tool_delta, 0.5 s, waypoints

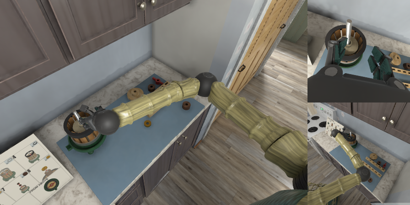R -283 666 451, -53 65 54, 70 -1 71, 70. Base. Camera 923, 0 78 63, 100 0 0

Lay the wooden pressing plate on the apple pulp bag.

R496669524500499500500 B500500500
